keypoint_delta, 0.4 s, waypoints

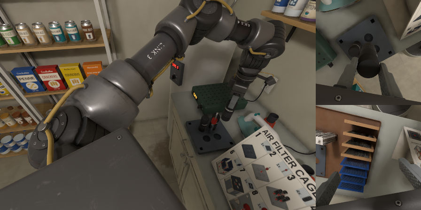R 465 346 -228, 0 100 0, -59 0 81, 110. L 326 429 472, 0 100 0, -56 0 -83, 39. Base. Head 54 43. Camera 1584, 0 69 73, 100 0 0

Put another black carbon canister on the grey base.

R500500499 L503607497506499509495499493 B500500500 E499500
